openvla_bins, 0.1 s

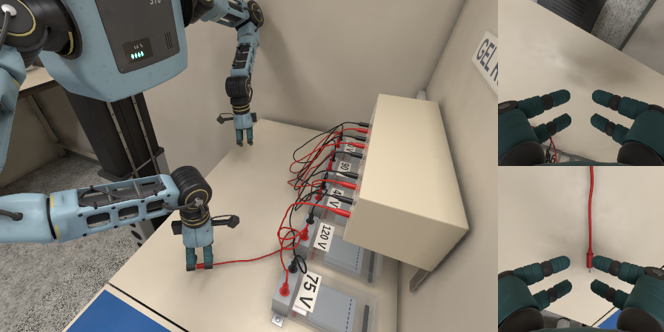R -112 214 604, 0 78 63, 11 63 -77, 24, tips 19 -20 109, 19 20 109, -19 20 109, -19 -20 109. L -9 -80 931, 12 82 56, 1 -57 82, 24, tips 19 20 109, 19 -20 109, -19 -20 109, -19 21 109. Base. Camera 580, -2 -78 -63

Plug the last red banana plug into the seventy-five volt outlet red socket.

130 129 129 128 128 128 56 128 128 128 128 128 128 128 128 128 128 128 128 128 128 128 128 128 128 55 128 128 128 128 128 128 128 128 128 128 128 128 128 128 128
